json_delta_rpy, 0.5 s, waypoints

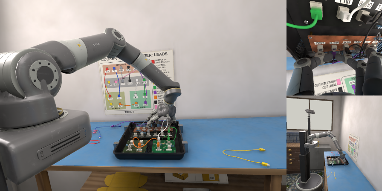R 765 -25 48, 31 39 -86, -47 86 22, 4, tips 0 -16 159, 30 94 176, 0 12 160, -30 95 177. Base. Camera -128 -424 437, 85 50 -19, 49 -87 -8

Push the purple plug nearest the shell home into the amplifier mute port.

{"arm": {"position": {"x": -8.7, "y": -4.9, "z": 4.0}, "rotation": {"roll": -10.8, "pitch": 6.3, "yaw": -3.7}, "grip": 0.00, "thumb": {"thumb_x": 0.0, "thumb_y": 8.2, "thumb_z": -4.1}, "index": {"index_x": 0.0, "index_y": 0.1, "index_z": -0.1}, "middle": {"middle_x": 0.0, "middle_y": -11.8, "middle_z": -5.7}, "ring": {"ring_x": 0.0, "ring_y": -0.9, "ring_z": -0.1}}, "base": {"forward": -0.1, "left": 0.0, "turn_left": 0.1}}
